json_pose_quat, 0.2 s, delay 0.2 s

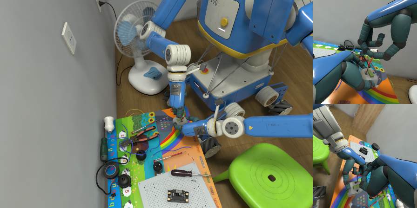R 385 168 325, -11 4 -99, 70 72 -5, 0, tips 18 40 107, 19 51 109, 6 45 63. L 387 166 263, 3 -82 -57, -100 -4 0, 26, tips 15 -18 124, 15 -73 125, 6 -45 63. Base. Camera 609 566 950, -20 -60 -77, -90 43 -11
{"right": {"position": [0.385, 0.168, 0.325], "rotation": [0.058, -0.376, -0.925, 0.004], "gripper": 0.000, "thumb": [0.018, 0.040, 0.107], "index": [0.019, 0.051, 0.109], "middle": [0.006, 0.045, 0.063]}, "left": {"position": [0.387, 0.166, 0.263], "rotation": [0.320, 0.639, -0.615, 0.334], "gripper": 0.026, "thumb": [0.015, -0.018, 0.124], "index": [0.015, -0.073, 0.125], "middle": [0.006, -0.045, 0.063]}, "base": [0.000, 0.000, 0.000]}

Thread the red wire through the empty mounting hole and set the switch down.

{"right": {"position": [0.385, 0.168, 0.327], "thumb": [0.018, 0.045, 0.104], "index": [0.020, 0.046, 0.105]}, "left": {"gripper": 0.011, "thumb": [0.016, -0.030, 0.122], "index": [0.017, -0.062, 0.123]}}
